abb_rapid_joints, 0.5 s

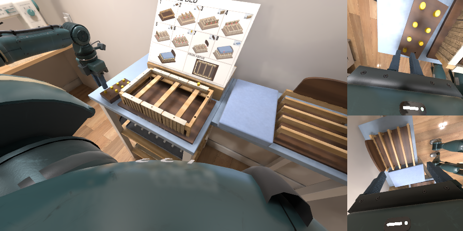R joints 134 25 -131 58 132 -97 -69, 548 -258 350, 0 0 -100, -100 0 0, 110. L joints 69 94 -77 92 91 -82 -1, 344 566 71, -1 -1 -100, 1 -100 1, 24. Torso joints 363. Base. Head 31 52. Camera 94 40 465, 53 32 -78, 52 -85 0
T_ROB_R: MoveAbsJ [133.8,25.3,-130.8,57.8,131.5,-97.1,-69.5], vmax, fine, tool0;
T_ROB_R: g_MoveTo 110.0;
T_ROB_L: MoveAbsJ [68.7,94.0,-77.3,92.4,91.4,-81.8,-1.2], vmax, fine, tool0;
T_ROB_L: g_MoveTo 24.4;
Set_torso [363.3];
Set_base [0.0,0.0,0.0];
Set_head [31.4,51.6];

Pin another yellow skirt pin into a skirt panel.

T_ROB_L: MoveAbsJ [67.5,93.8,-78.3,92.3,91.2,-79.6,-1.1], vmax, fine, tool0;
Set_base [0.1,-0.1,0.0];
